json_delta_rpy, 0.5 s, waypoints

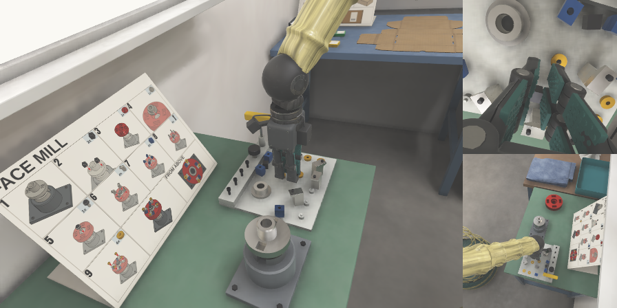R 741 -90 51, 0 0 -100, -24 -97 0, 13. Base. Camera 658 434 522, 30 -73 -61, -95 -28 -14

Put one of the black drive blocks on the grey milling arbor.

{"arm": {"position": {"x": 2.6, "y": 80.2, "z": 74.2}, "rotation": {"roll": -0.1, "pitch": -0.1, "yaw": 27.2}, "grip": 0.00}, "base": {"forward": 0.2, "left": 0.0, "turn_left": 0.0}}
